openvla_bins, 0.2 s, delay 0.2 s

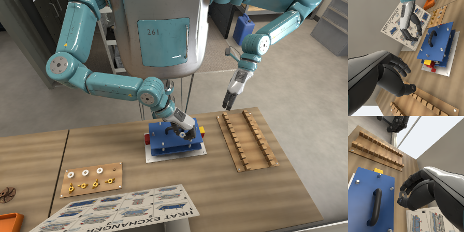R 31 68 667, -2 62 79, 94 29 -20, 16, tips 15 31 124, 24 62 125, 6 62 124. L 217 -55 708, -2 62 78, 43 -70 57, 32, tips 15 -23 124, 24 -70 125, 7 -70 125. Base. Camera 733, 2 -62 -79

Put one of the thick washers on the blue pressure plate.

133 133 137 128 128 128 3 128 128 128 128 128 128 128 128 128 128 128 128 128 128 128 84 128 128 128 128 128 128 128 128 128 128 128 128
